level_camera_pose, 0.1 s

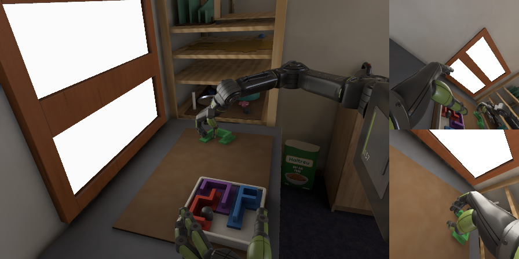R 27 468 852, 13 98 13, -83 4 55, 26, tips 15 26 124, 23 68 125, 7 67 125, -10 40 66, -22 39 60. L 25 287 267, -6 4 100, 100 8 6, 96, tips 15 12 123, 21 -106 124, 4 -106 125, -13 -107 122, -28 -104 102. Base. Camera 570, -3 46 89, 100 6 0
R507617463513598513417504555026t500500500i500500500m500500500r500500500l500500500 L506572317494504600600508506096t500500500i500500500m500500500r500500500l500500500 B500500500

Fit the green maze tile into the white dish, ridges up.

R509617477512598514420502560027t500500501
